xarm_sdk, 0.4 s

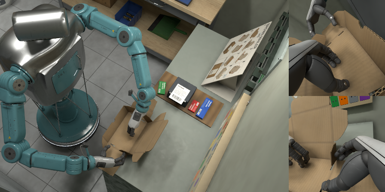R 580 -192 889, -3 81 -58, 100 4 0, 67, tips 15 5 124, 21 87 126, 4 88 125. L 585 -33 868, 4 1 -100, -14 99 1, 44, tips 15 -17 124, 21 -76 125, 4 -76 125. Base. Camera 815 -506 2209, -19 43 -88, 85 52 8
right.set_servo_cartesian([580.3, -191.8, 888.6, 180.0, -54.6, 92.2])
right.set_gripper_position(596)
right.move_thumb(14.6, 5.3, 124.2)
right.move_index(21.1, 87.1, 125.8)
right.move_middle(3.9, 88.1, 125.2)
left.set_servo_cartesian([584.7, -32.8, 867.9, 179.7, 2.3, -172.2])
left.set_gripper_position(389)
left.move_thumb(15.0, -17.4, 124.1)
left.move_index(21.2, -76.2, 125.4)
left.move_middle(4.2, -76.5, 125.4)
base.move(0.0, 0.0, 0.0)

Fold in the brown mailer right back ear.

right.set_servo_cartesian([587.4, -191.4, 888.1, 180.0, -53.0, 92.3])
right.set_gripper_position(471)
right.move_thumb(14.6, 15.3, 124.2)
right.move_index(21.1, 78.7, 124.9)
right.move_middle(3.9, 78.1, 125.2)
left.set_servo_cartesian([584.1, -33.1, 852.1, 177.8, 2.4, -172.1])
left.set_gripper_position(475)
left.move_thumb(15.2, -16.8, 125.0)
left.move_index(20.9, -96.0, 125.3)
left.move_middle(4.1, -77.2, 125.8)
